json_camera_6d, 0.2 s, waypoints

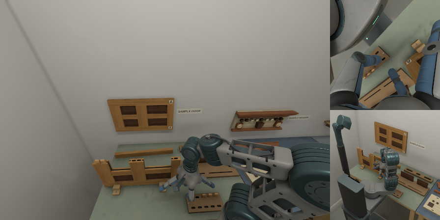R 106 381 531, 0 90 44, -6 -44 90, 30, tips 0 -24 157, 124 0 138, 0 25 157, -124 0 138. Base. Camera 782, 0 -86 -52
{"arm": {"position": [0.106, 0.381, 0.531], "rotation": [-0.998, 0.029, -0.051, -0.059, -0.442, 0.895], "gripper": 0.030, "thumb": [0.000, -0.024, 0.157], "index": [0.124, 0.000, 0.138], "middle": [0.000, 0.025, 0.157], "ring": [-0.124, 0.000, 0.138]}, "base": [0.000, 0.000, 0.000]}

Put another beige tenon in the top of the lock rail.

{"arm": {"position": [0.155, 0.388, 0.550], "rotation": [-0.998, 0.035, -0.047, -0.057, -0.419, 0.906], "gripper": 0.030, "thumb": [0.000, -0.025, 0.157], "index": [0.124, 0.000, 0.138], "middle": [0.000, 0.024, 0.157], "ring": [-0.123, 0.000, 0.139]}, "base": [0.000, 0.000, 0.000]}
